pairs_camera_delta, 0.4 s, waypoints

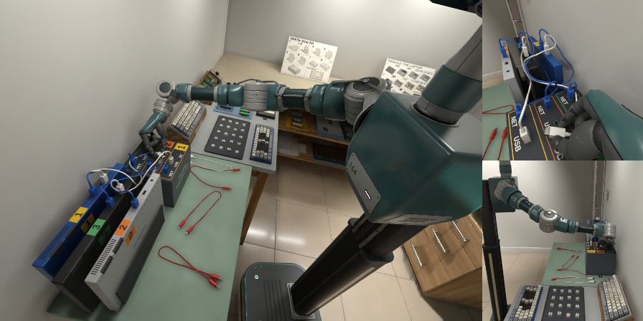R -286 -29 776, 25 95 20, -78 32 -53, 2, tips 14 35 124, 15 60 125, 7 45 62, -10 43 56, -22 41 51. Base. Camera 716, 16 -72 -68

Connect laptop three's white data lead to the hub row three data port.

position x=+1 y=+1 z=-1 rotation rx=+0.6 ry=+0.0 rz=+0.0 grip=-2 thumb thumb_x=+4 thumb_y=+12 thumb_z=-4 index index_x=+2 index_y=-14 index_z=-5 middle middle_x=+0 middle_y=+0 middle_z=+1 ring ring_x=+0 ring_y=+0 ring_z=+0 little little_x=+1 little_y=+0 little_z=+1 | base forward=+0 left=+0 turn_left=+0.0
